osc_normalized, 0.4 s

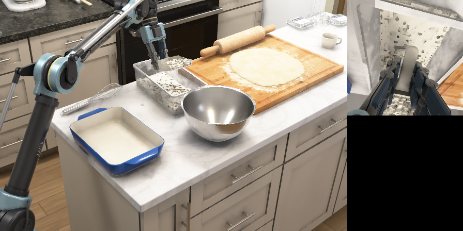R 964 -378 121, -36 -31 -88, 66 -75 0, 24. Camera -743 -671 1005, 83 12 -55, 14 -99 1

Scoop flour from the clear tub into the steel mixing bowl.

[-0.288, -0.262, 0.223, 0.136, -0.162, 0.002, 1.00]
